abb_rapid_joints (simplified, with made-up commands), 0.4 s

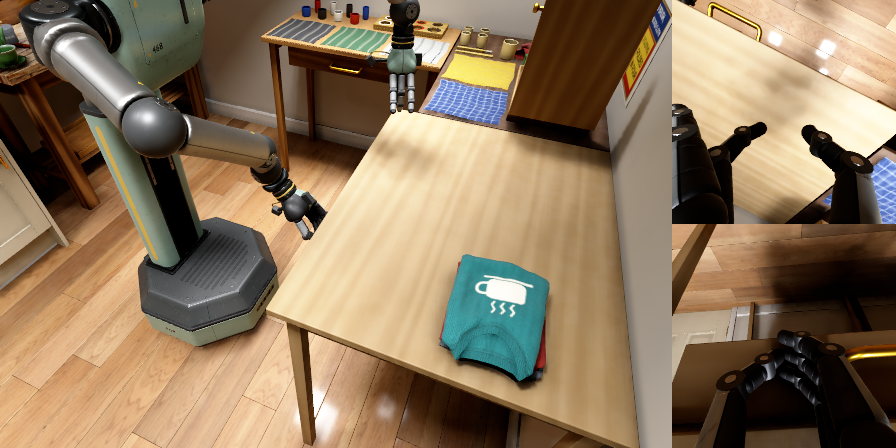R joints 82 26 -124 102 -36 -51 63, 582 -112 716, 63 1 -77, -1 100 1, 0, tips 0 -8 144, 23 2 146, 0 6 147, -23 -1 144. L joints 113 34 -126 76 -60 28 65, 662 254 942, 10 -18 -98, -32 92 -20, 40, tips 0 30 145, 23 -101 131, 0 -28 147, -23 -102 129. Torso joints 686. Base. Camera 905 -811 1508, -27 66 -70, 92 38 1
T_ROB_R: MoveAbsJ [81.9,25.8,-124.5,101.6,-36.0,-51.1,63.1], v10, fine, tool0;
T_ROB_R: g_MoveTo 0.0;
T_ROB_R: Set_thumb [0.0,-8.1,144.4];
T_ROB_R: Set_index [23.0,2.1,145.7];
T_ROB_R: Set_middle [0.0,6.2,147.4];
T_ROB_R: Set_ring [-23.0,-1.0,143.8];
T_ROB_L: MoveAbsJ [113.3,33.6,-125.8,76.0,-60.0,27.5,65.1], v10, fine, tool0;
T_ROB_L: g_MoveTo 39.9;
T_ROB_L: Set_thumb [0.0,29.8,145.2];
T_ROB_L: Set_index [23.0,-100.6,131.0];
T_ROB_L: Set_middle [0.0,-27.8,147.0];
T_ROB_L: Set_ring [-23.0,-102.5,128.9];
Set_torso [686.0];
Set_base [0.0,0.0,0.0];

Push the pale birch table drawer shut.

T_ROB_R: MoveAbsJ [82.1,25.5,-124.2,100.0,-35.4,-50.0,62.3], v30, fine, tool0;
T_ROB_R: Set_thumb [0.0,-5.4,143.3];
T_ROB_R: Set_index [23.0,2.0,145.7];
T_ROB_R: Set_middle [0.0,3.2,146.1];
T_ROB_R: Set_ring [-23.0,2.2,146.0];
T_ROB_L: MoveAbsJ [113.2,33.5,-125.9,75.8,-60.0,27.6,65.0], v10, fine, tool0;
T_ROB_L: g_MoveTo 39.8;
T_ROB_L: Set_thumb [0.0,30.0,145.1];
T_ROB_L: Set_index [23.0,-103.0,128.6];
T_ROB_L: Set_middle [0.0,-27.9,147.0];
T_ROB_L: Set_ring [-23.0,-102.7,128.7];
Set_base [-0.2,0.0,0.0];
